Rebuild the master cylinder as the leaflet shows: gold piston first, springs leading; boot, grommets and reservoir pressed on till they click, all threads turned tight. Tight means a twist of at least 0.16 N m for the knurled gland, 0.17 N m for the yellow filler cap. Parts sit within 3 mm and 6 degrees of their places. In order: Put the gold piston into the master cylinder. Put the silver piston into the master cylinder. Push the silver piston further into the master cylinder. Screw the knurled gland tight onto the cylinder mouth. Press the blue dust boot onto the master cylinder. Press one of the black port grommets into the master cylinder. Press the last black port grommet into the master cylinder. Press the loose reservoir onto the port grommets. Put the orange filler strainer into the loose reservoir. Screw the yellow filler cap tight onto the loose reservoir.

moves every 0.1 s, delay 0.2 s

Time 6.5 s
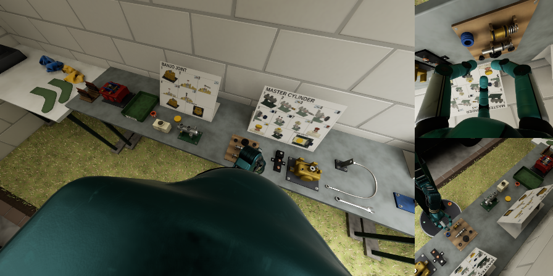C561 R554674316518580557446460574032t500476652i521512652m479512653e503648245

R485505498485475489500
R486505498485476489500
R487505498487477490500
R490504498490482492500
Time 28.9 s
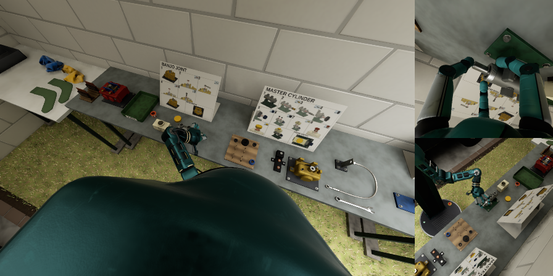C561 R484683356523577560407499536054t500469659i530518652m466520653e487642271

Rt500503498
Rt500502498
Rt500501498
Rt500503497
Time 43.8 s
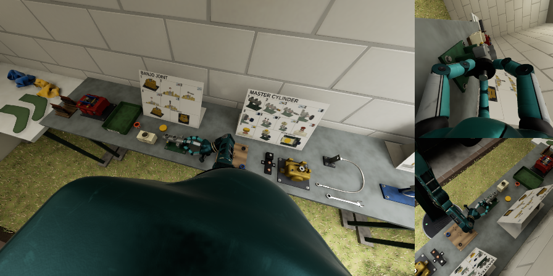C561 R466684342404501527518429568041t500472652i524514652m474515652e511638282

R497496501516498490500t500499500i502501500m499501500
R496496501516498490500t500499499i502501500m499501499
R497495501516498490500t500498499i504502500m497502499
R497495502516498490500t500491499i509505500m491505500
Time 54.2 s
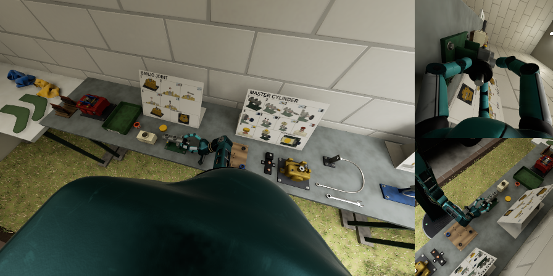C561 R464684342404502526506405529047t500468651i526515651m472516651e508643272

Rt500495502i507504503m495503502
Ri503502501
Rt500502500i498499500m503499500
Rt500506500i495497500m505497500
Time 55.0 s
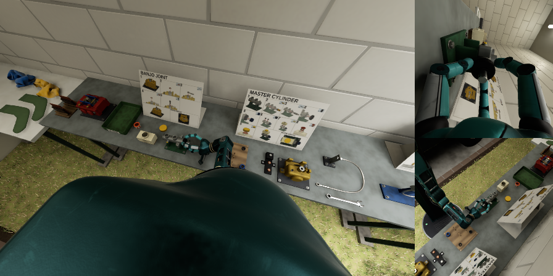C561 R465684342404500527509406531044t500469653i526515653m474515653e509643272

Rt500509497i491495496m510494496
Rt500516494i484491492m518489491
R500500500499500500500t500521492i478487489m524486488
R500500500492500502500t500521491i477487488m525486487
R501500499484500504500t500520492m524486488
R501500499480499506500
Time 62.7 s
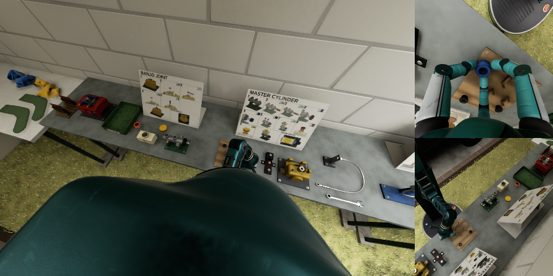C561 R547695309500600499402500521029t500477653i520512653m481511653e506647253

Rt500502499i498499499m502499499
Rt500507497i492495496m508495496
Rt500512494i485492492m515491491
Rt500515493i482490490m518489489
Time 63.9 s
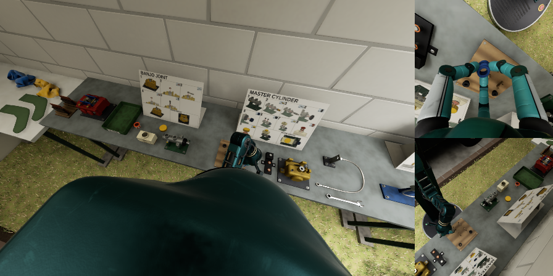C561 R544678311495600505402494517020t500482652i516509651m484509652e507647256

R463491514517490523500
R464491514517493525500
R466491515514496528500
R467492515511498530500
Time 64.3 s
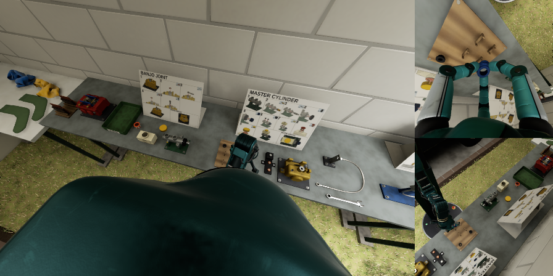C561 R528672318462589525408462498020t500482651i516509651m485509652e507647253

R468494515507500531500
R469498514503502531500
R469501514499503531500
R469504515495503531500
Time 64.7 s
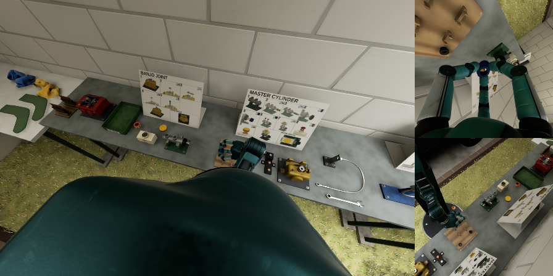C561 R514669323432566533429431491019t500482651i516509651m485509652e508647253

R468507516491503530500
R466511516486502528500
R465515516482502526500
R464520516480502524500
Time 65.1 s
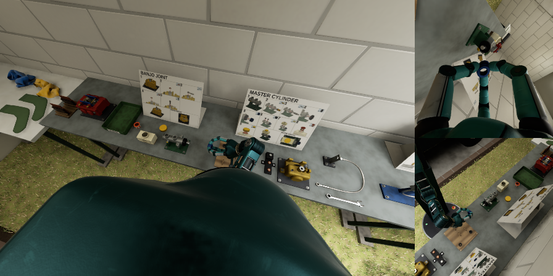C561 R500670329411534531465406501019t500482651i516509651m485509652e510647256

R464525516480502522500
R466528515480501519500
R472525512482501515500
R480519509486501510500
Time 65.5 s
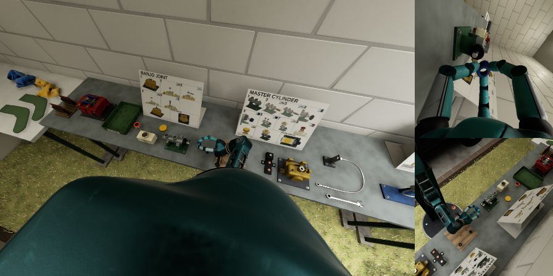C561 R483679337404507526502405532019t500482651i516509651m485509652e513644268

R488512505492501506500
R495506502
R499502500499500500500
hold
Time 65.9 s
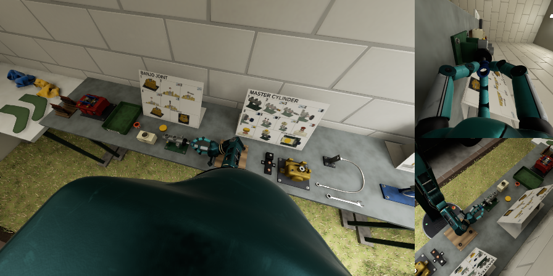C561 R477684339404499527513411544019t500482651i516509651m485509652e514641275

hold
R498500500
R496500500
R495500501
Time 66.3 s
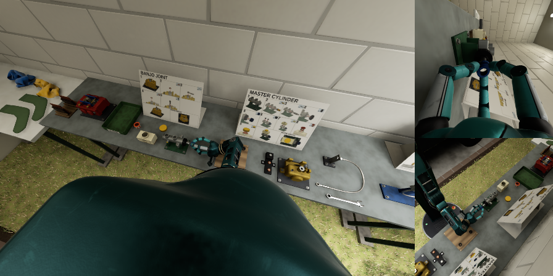C561 R477684339404500526512411544019t500482651i516509651m485509652e514641275

R495501501500501499500
R495501502
R494500501
R494499502
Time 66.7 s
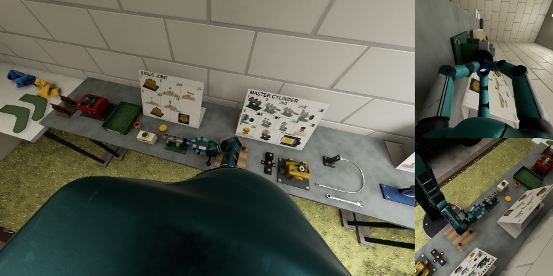C561 R475685340404501527512411544019t500482651i516509651m485509652e513641275

R494500502
R495500502
R495500501
R495500501
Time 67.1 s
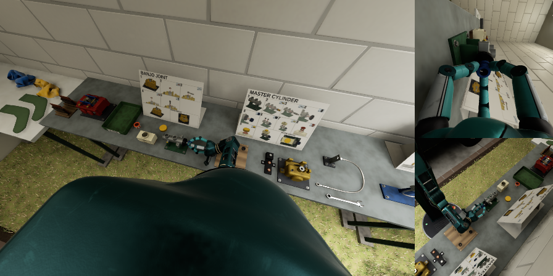C561 R472685340404501527512411544020t500481652i516509652m485509652e512641275

R494500501
R494500502
R494500502
R494501502
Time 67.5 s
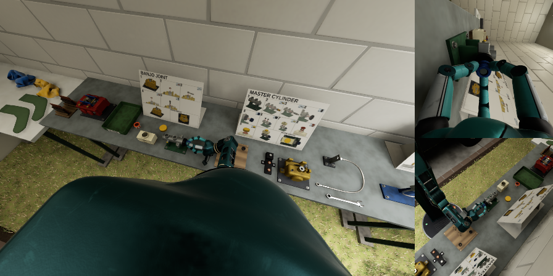C561 R470684341404501527512411544021t500480652i516509652m485509652e511641275

R494500502
R492500502
R490500503m514491492
R489501503
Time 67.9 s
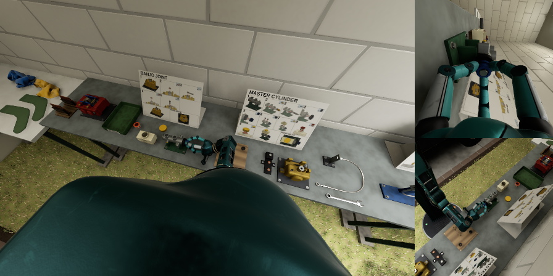C561 R468684342404501528512411544021t500480652i517510652m485509652e510641276

R486501503m515491491
R484501504500499500500
R497501501500500500500 B500500500
hold
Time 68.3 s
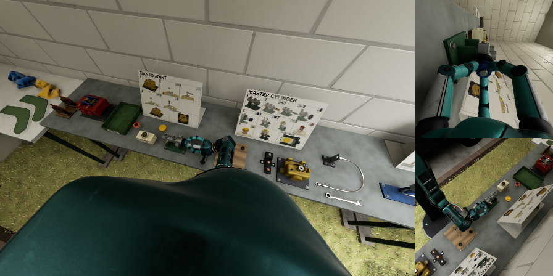C561 R466684342404500528513411544020t500480652i516509651m485509651e508641276

hold
R496500501500499499500
hold
hold
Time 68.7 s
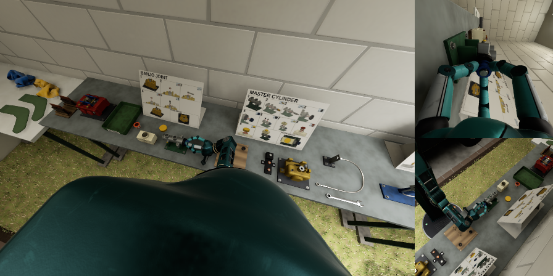C561 R468685342404500528513411544021t500480652i516509651m485509651e510641276

R498500500
hold
hold
R498500501500500500500
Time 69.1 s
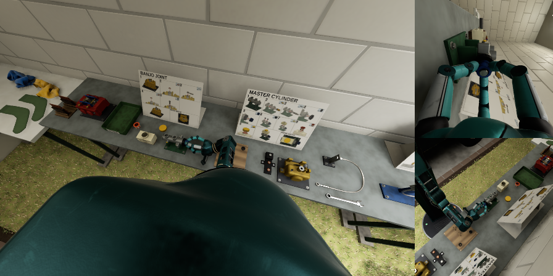C561 R469685341404500527512411544021t500480652i516509651m484509651e511641275

R500500500
hold
hold
hold
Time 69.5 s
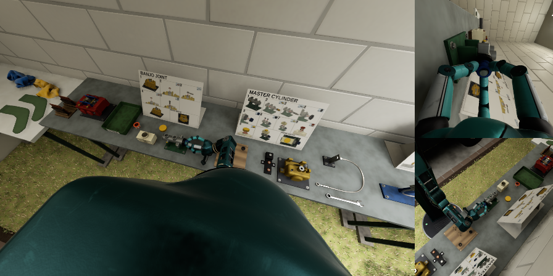C561 R469685341404500527512411544021t500480652i516509651m484509651e511641275

Rt500512494i486492492m515491492
Rt500506498i493496497m507496497
Rt500499500i501500500m500500501
Rt500499500m499500500
Rt500499500i502501500m499501500
Rt500498499i502501499m499501499
Rt500496500i503502500m497502500
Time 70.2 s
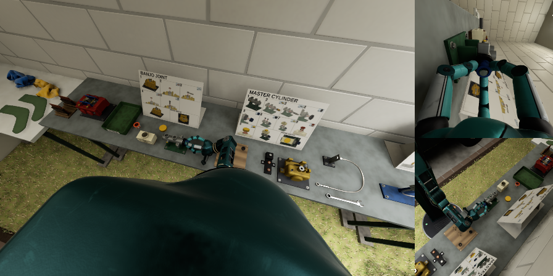C561 R469685341404500527512411544026t500478653i518510652m482510652e511641275

Rt500493500i507504500m493504500
Ri506504501
Rt500497500m496502501
hold
R506499498
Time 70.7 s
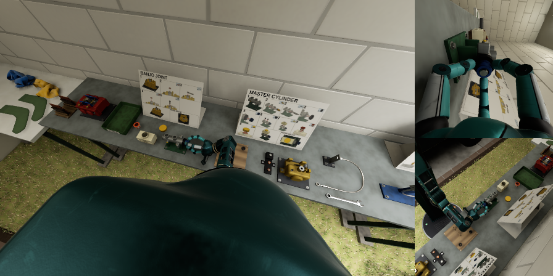C561 R469685341404500527512411544039t500472652i524514652m477513652e511641275

R514498496
R523496495501498496500
R530495496504496491500
R537492498508494484500
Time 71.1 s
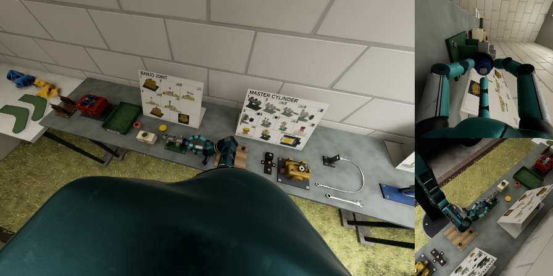C561 R472684341404500527512411544042t500471652i525515652m475514653e512641275

R542490500511492478500
R544490501513491475500
R545491501514491474500
R545493500514491473500
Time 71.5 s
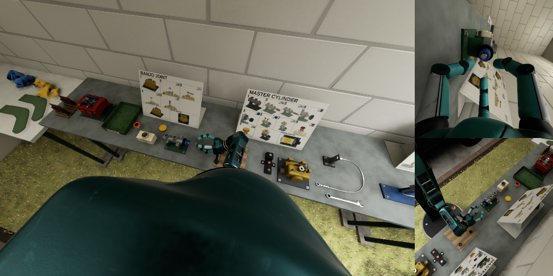C561 R487682339404519521489407534041t500471652i525515652m475514653e515641274

R544495500512491472500
R542497500508492471500
R541498501505492470500
R541499501500494469500
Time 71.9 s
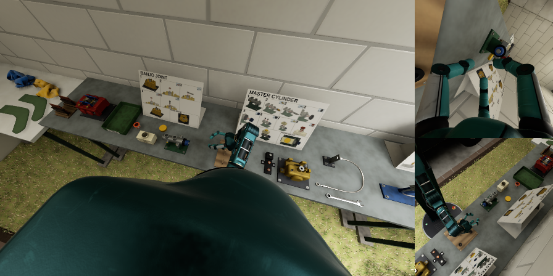C561 R509680339419556515445417511041t500471652i525515652m475514653e517641274

R541501501496496469500m499500500
R542503501493498469500
R544505501492499469500
R543507501493500470500
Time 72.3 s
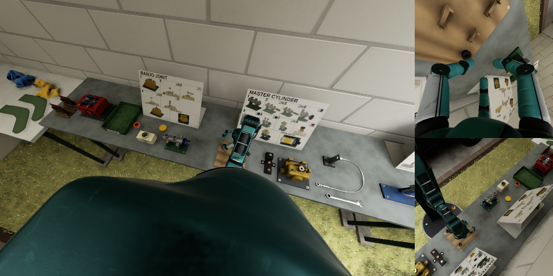C561 R525680339445583510417444506042t500471652i525515652m475514653e517640276

R540509501495499472500
R533508501497498477500
R523507500499499484500
R513504500500499490500
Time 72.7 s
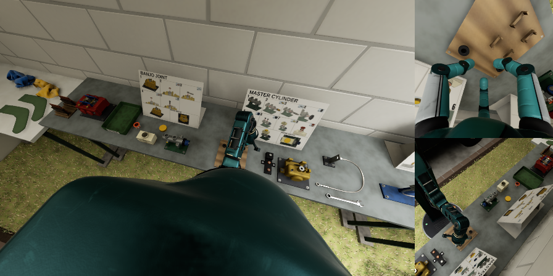C561 R544683339484599501402484509042t500471652i525515652m475515653e515639279

hold
hold
hold
hold
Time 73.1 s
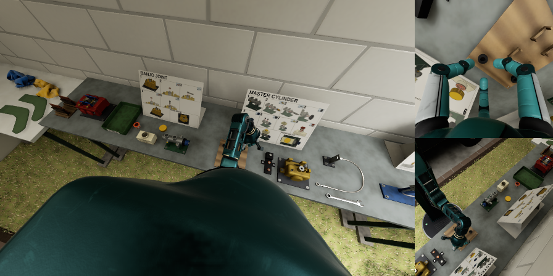C561 R552685339500600500400500507042t500471652i525515652m475515653e514639279

R501508500500501500500t500503500i497498500m503498500
R501515499t500503499i496498499m505497498
R501517499t500502500i499499500m502499500
R501516500t500503499i497498499m504498499
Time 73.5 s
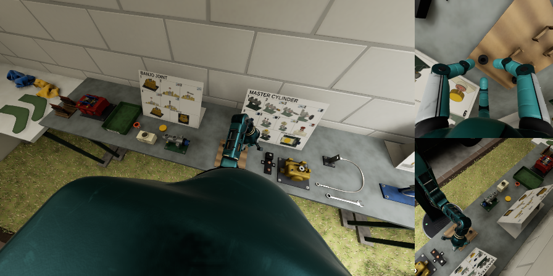C561 R552688339500600500400500508037t500473652i523513652m477513652e514640279

R500515500t500508497i491495496m509495496
R500513500t500501499i498499499m502499499
R500508500t500497502i503501502m497502502
hold
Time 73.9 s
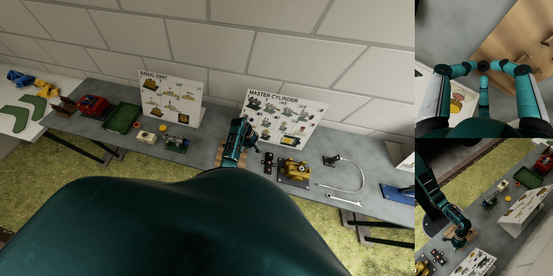C561 R552695339500600500400500508024t500478650i517510650m483510650e514640278

Rt500498501
hold
Rt500503500i497499500m503498500
Rt500505500i495497500m505497500
hold
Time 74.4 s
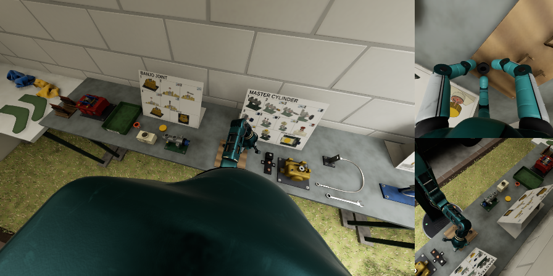C561 R552695339500600500400500508034t500475652i522513653m479512653e514640278

Rt500505500i495497500m505497500
Rt500505500i495497500m505497500
Rt500502500i495497500m505497500
Ri498499499m502499499
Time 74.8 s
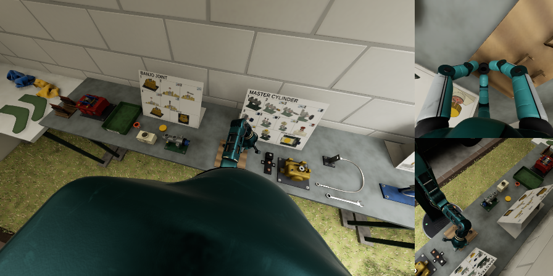C561 R552695339500600500400500508021t500480653i517510653m484509653e514640278

Rt500505498i494496497m506497497
R500499500t500506497i493496496m507496496
R500490500
R499479500
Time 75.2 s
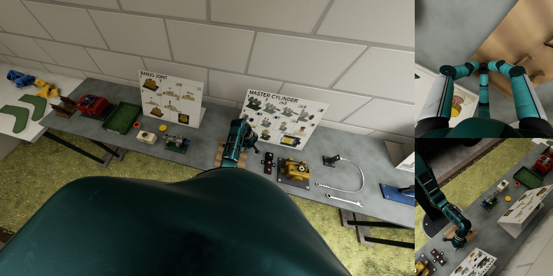C561 R552695339500600500400500508019t500482652i515509653m486508653e514640278

R499470501
R499464501
R496455500501499500500
R489449499503497499500
